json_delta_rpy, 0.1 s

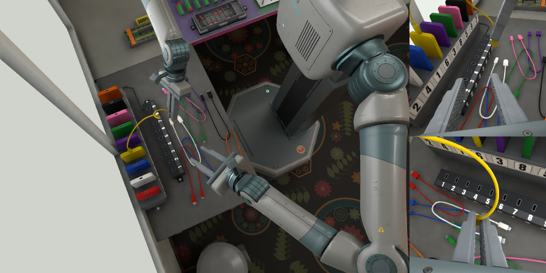R 543 -34 141, 30 38 -87, 24 -92 -32, 8. L 521 154 185, 34 -75 -57, -91 -42 0, 43. Base. Camera 609 388 1226, -12 -27 -96, -91 42 0

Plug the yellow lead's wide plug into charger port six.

{"right": {"position": {"x": 4.1, "y": -1.1, "z": -3.5}, "rotation": {"roll": -2.3, "pitch": -0.6, "yaw": -2.0}, "grip": 0.00}, "left": {"position": {"x": 1.7, "y": 4.6, "z": 0.6}, "rotation": {"roll": 0.1, "pitch": -0.1, "yaw": -0.2}}}
